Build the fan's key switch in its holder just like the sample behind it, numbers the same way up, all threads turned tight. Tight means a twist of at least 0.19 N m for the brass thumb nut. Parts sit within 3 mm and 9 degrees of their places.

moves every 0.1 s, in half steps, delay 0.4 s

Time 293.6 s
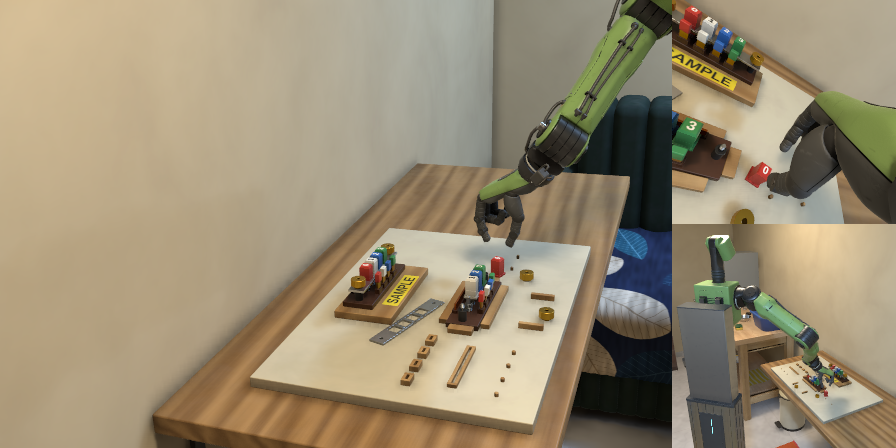C520 R567644621500600507419496559017t515524624i516569626m506543574r490541566e633547632

R501552504488512505500
R503552505491510502500
R502538501
R501522498
hold
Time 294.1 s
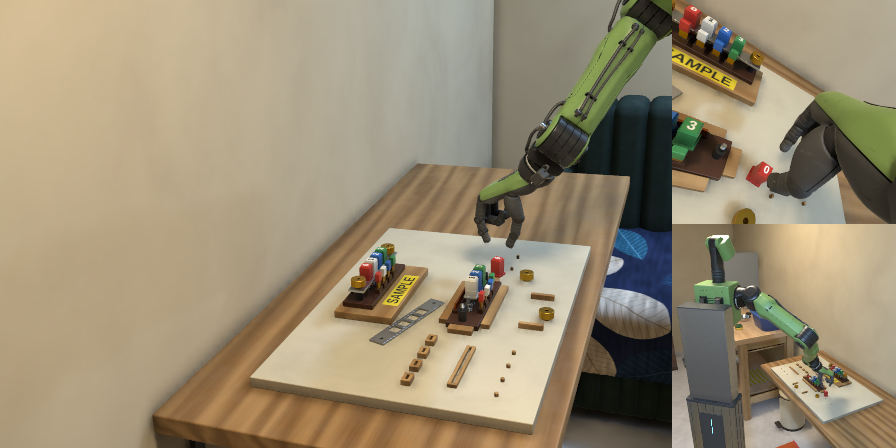C520 R567646621500600505420497560017t515524624i516569626m506543574r490541566e635549631

hold
hold
Rt500505500i500494500
hold
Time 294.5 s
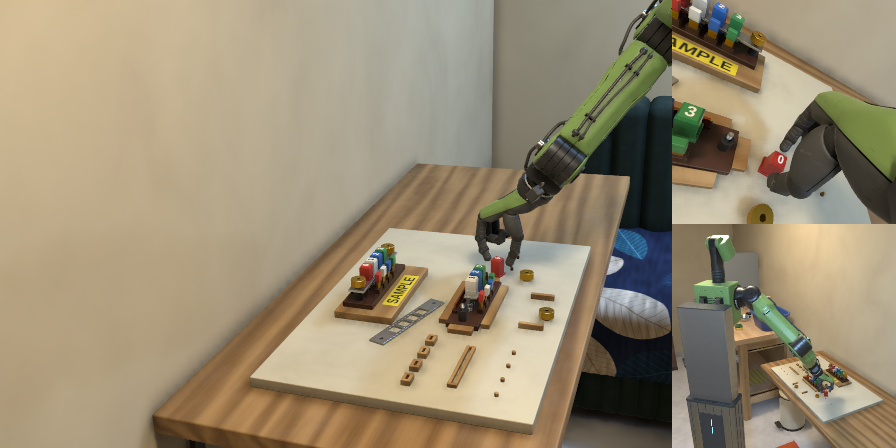C520 R567654622500600501423499564017t515524624i516569626m506543574r490541566e638558626

Rt500505500i500494500
Rt500504500i500493500
Rt500504500i500493500
Rt500504500i501493499
Rt500501500i501496499
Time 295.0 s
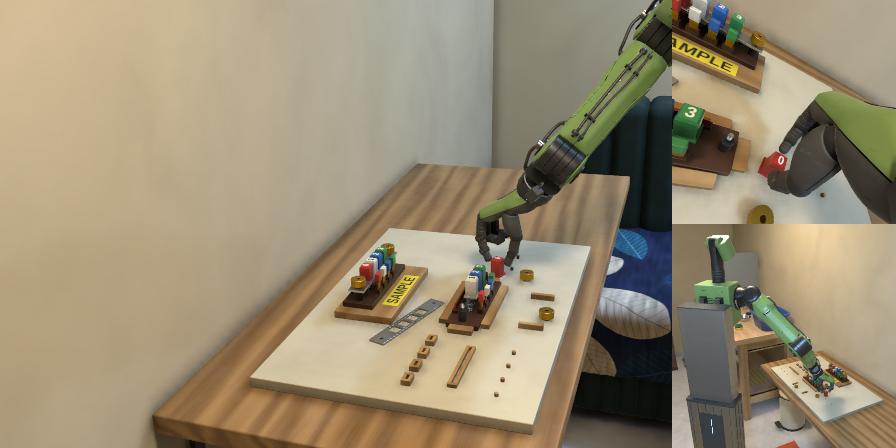C520 R567654622500600501423499564012t515527624i516565626m506543574r490541566e638558626

Rt500504499i501494498m500500498r500500498
Rm500500497r500500497
Rt500505498i500496498m500500497
R502500501t500504499m500500497r500500497
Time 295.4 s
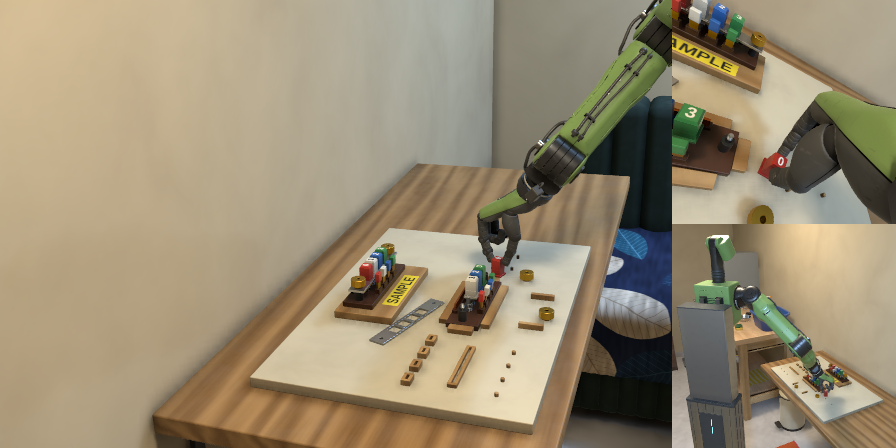C520 R567654622500600501423499564007t515530625i515560626m506543574r490541566e638558626

R502492499500498500500
R502482499502496501500
R502476499506494500500t501505499m500500498r500501499
R501478496
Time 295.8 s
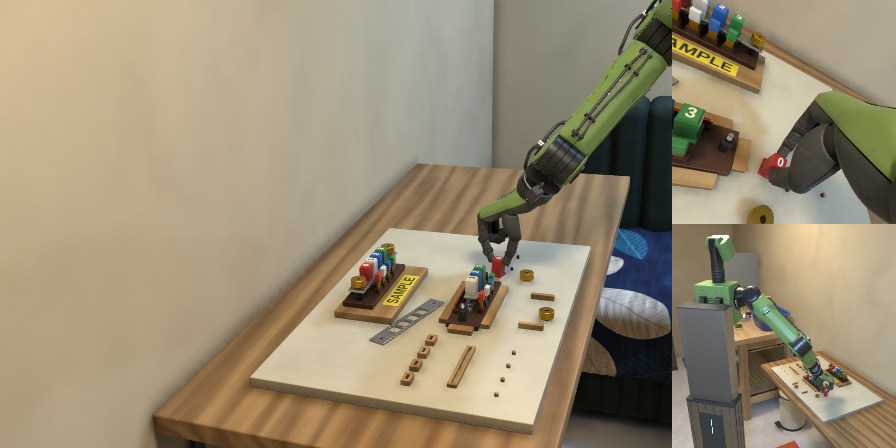C520 R567654622500600501423499564007t515530625i516559626m506544572r490541563e638558626

hold
R502502499
hold
hold
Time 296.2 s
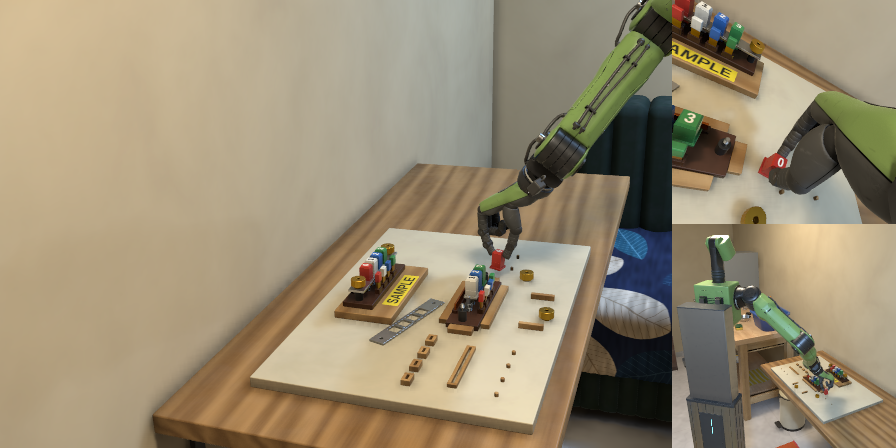C520 R567649622500600503421498562007t515529625i516559625m506544570r490541561e636553629

B500500496
B500500482
R504504501 B500500463
B500500447
B500500441
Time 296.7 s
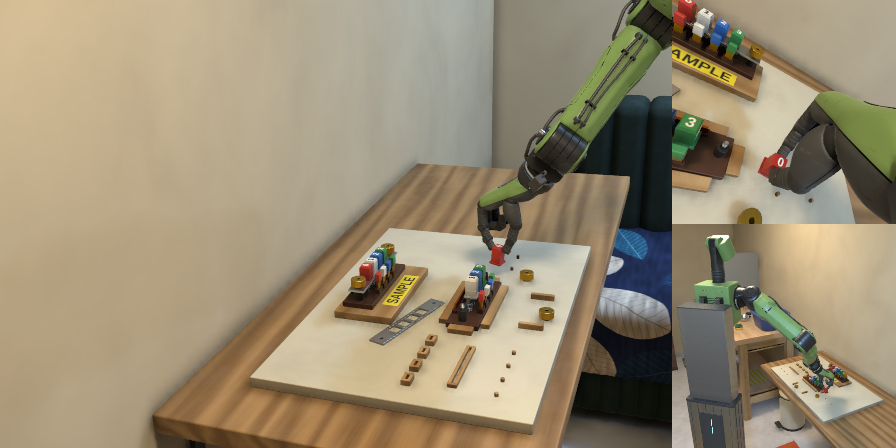C520 R567648622500600504421498561007t515530625i516559625m506544568r490542560e636551630

R504504501 B500500445
B500500457
B500500475
R498504496
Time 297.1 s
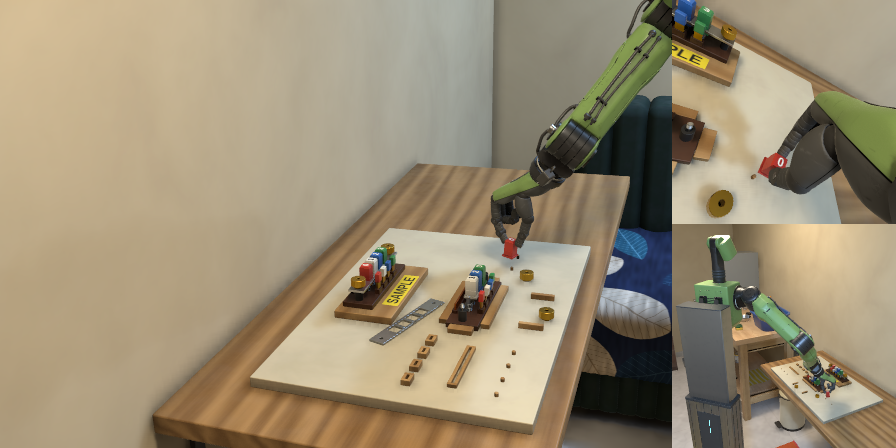C520 R577648632500600504427498568007t515530625i516559625m506544568r490542560e646551633

R498504496
hold
hold
hold
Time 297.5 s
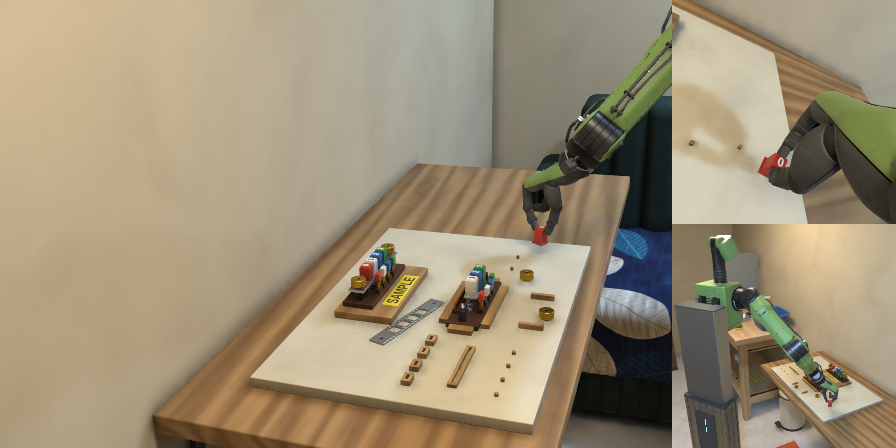C520 R592648644500600503437498578007t515530625i516559625m506544568r490542560e660551637

R479496469502492500500
R456488439502484500500
R444482422504480500500
R442480418504480500500
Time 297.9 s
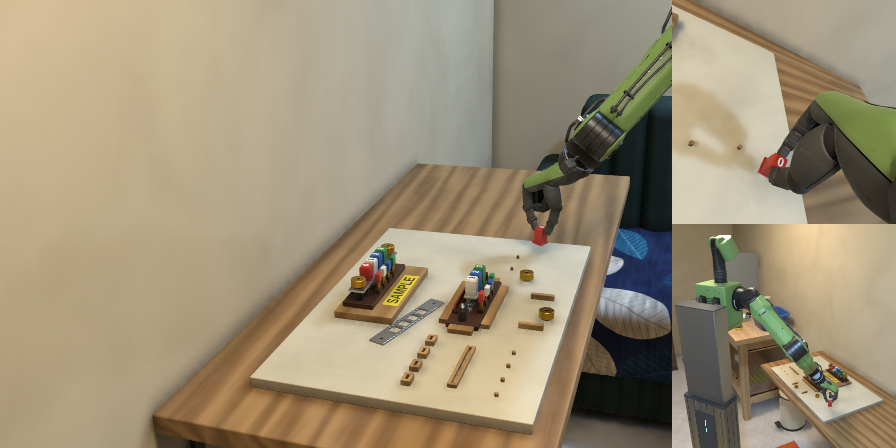C520 R591648644500600503437498577007t515530625i516559625m506544568r490542560e660551636

R441478414502480500500
R443478416500480500500
R443478414500482502500
R443478414498482502500
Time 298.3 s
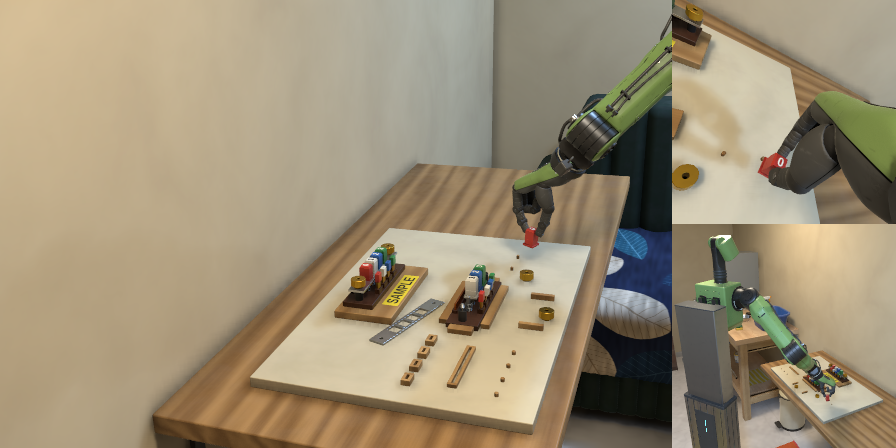C520 R584645634500600505430497571007t515530625i516559625m506544568r490542560e659556634

R443480412498482502500
R443480414498484500500
R443478412498484500500
R443478412496482500500
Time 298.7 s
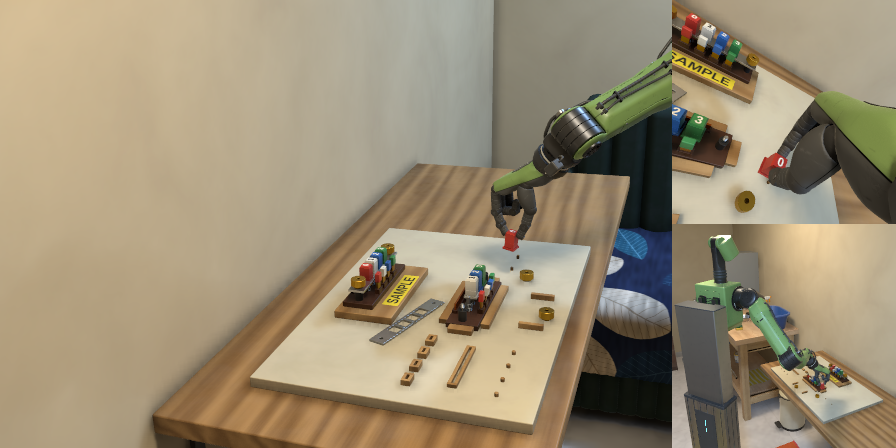C520 R571639616499600506420496560007t515530625i516559625m506544568r490542560e656568625

R443484412496480498500
R446496418496482496500
R464532445494488494500
R485568474494496494500
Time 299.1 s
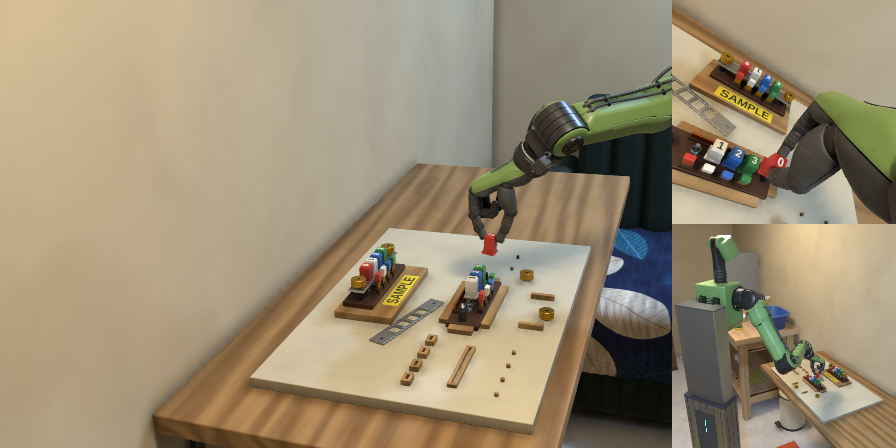C520 R558633598499600504413497550007t515530625i516559625m506544568r490542560e649580612

R498570492494500494500
R500550498
R500528498498500498500
hold
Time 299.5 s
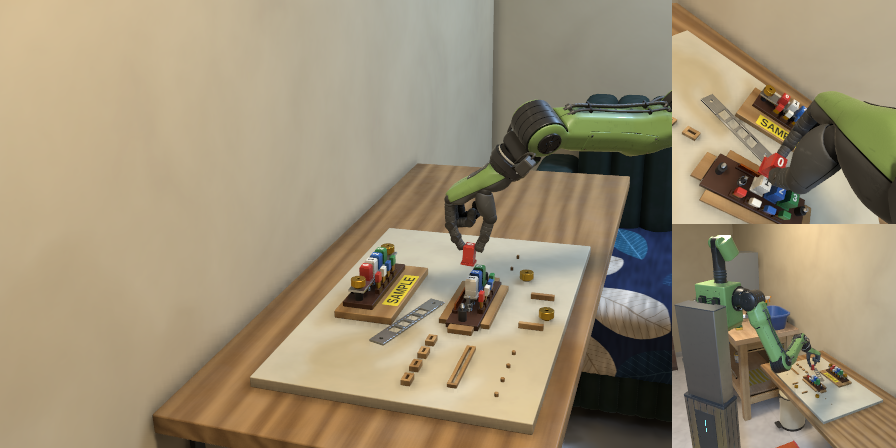C520 R547633582501600501408501539007t515530625i516559625m506544568r490542560e640589597

hold
hold
hold
hold
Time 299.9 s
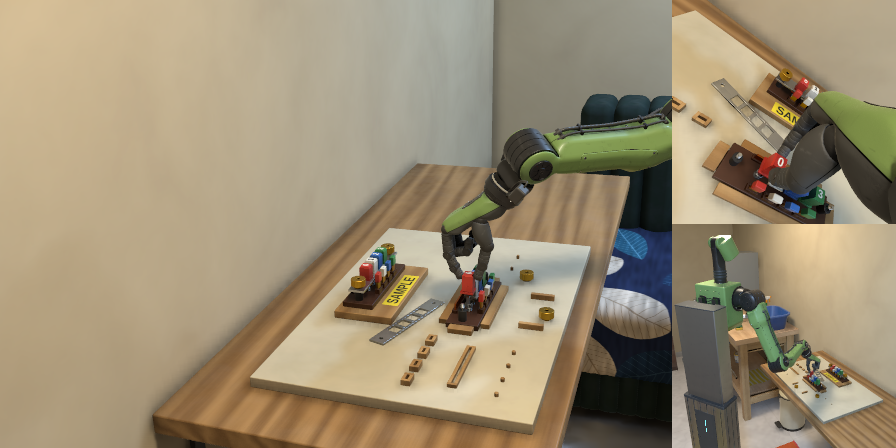C520 R547644582505600498408505539007t515530625i516559625m506544568r490542560e639590593

R500506498
R500508496
R500508496
R498508498
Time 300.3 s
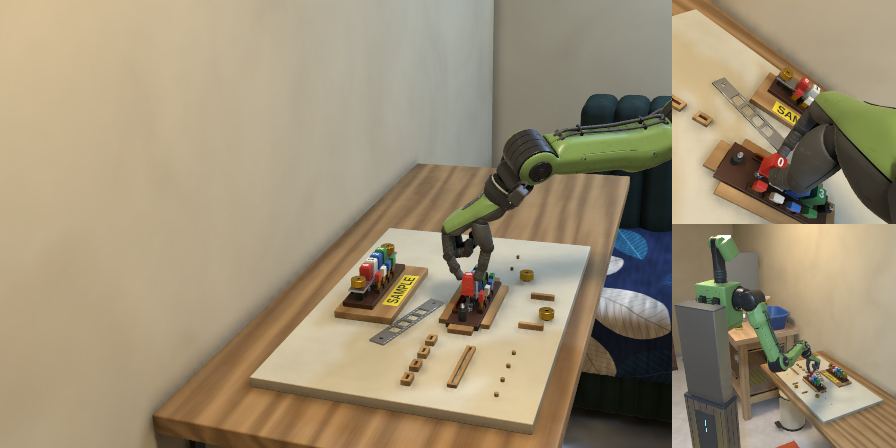C520 R547644581505600498408505539007t515530625i516559625m506544568r490542560e639590593

R500508498
R500508496
R500510496
R500510498
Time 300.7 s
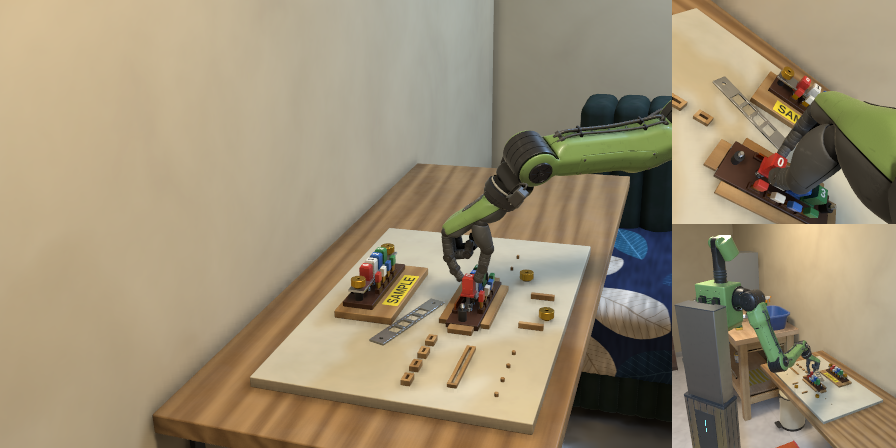C520 R547644581505600498408505539007t515530625i516559625m506544568r490542560e639590593

R500510498500500500500
R500510498
R500510498
R500510498
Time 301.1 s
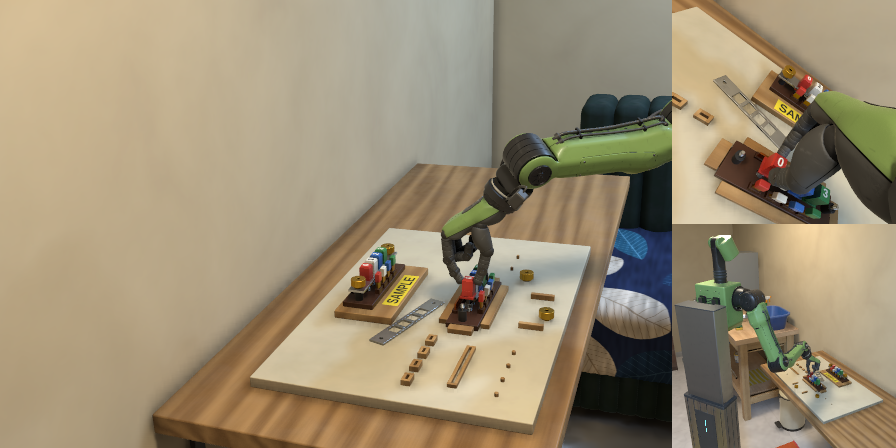C520 R547645581505600498408506538007t515530625i516559625m506544568r490542560e639591592

R500508496
hold
hold
hold
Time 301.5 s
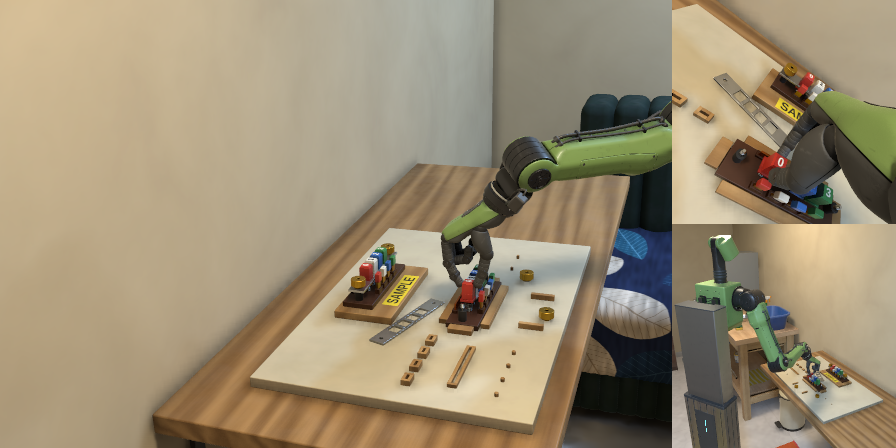C520 R547647582505600497408506538007t515530625i516559625m506544568r490542560e639591592

hold
Rt500504499i500497500
Rt500501500i500499500
Rt500499500i500501500
Rt500497500i500502499
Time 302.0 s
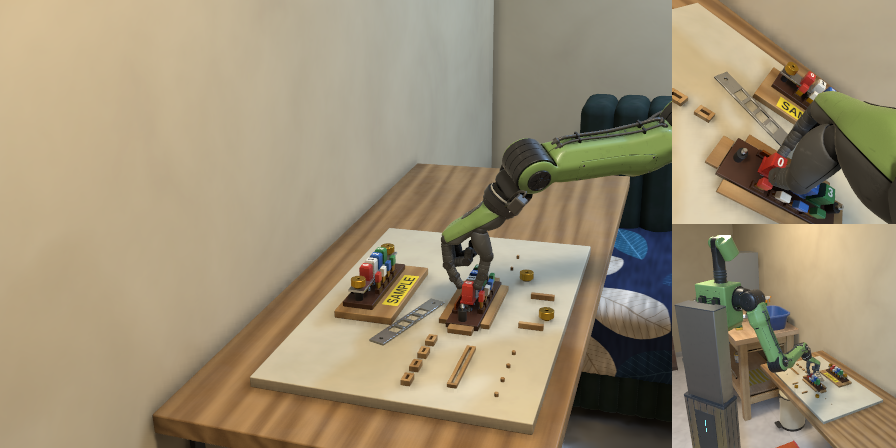C520 R547647581505600497408506538007t515530625i516559625m506544568r490542560e639591592

Rt500496500i500503500
Ri499504500
Rt500499500i499505500m500500502r500499502
Rt500501500m500499503r500499504
